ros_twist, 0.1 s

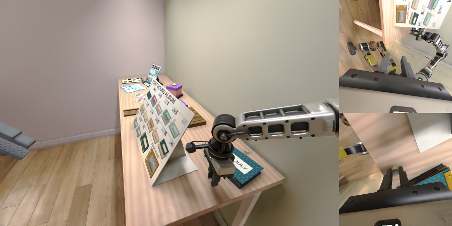R 419 -183 848, 0 0 -100, 100 3 0, 19. L 380 276 1067, -4 -74 -68, -3 -68 74, 30. Base. Camera 130 -9 1276, 87 -8 -49, -9 -100 0

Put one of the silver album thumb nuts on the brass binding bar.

right_twist: {linear: {x: 0.187, y: -0.102, z: 0.037}, angular: {x: 0.05, y: 0.04, z: 0.72}}
right_gripper: {position: 0.000}
left_twist: {linear: {x: 0.000, y: 0.000, z: 0.000}, angular: {x: 0.00, y: 0.00, z: 0.00}}
left_gripper: {position: 0.030}
cmd_vel: {linear: {x: 0.000, y: 0.000}, angular: {z: 0.00}}
